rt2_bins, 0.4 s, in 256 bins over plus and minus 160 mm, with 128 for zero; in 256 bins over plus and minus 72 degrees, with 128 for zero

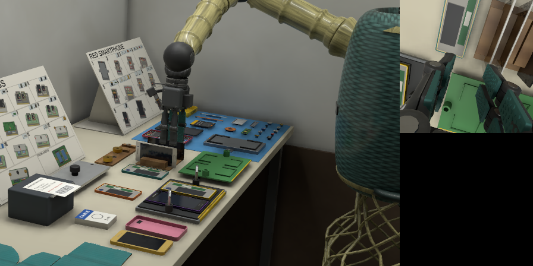R 658 55 909, 1 8 -100, -22 -97 -9, 40. Base. Camera 373 1862 1494, 11 -95 -30, -99 -13 7

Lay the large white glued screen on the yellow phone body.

0 138 107 126 122 129 127 164 128 128 128
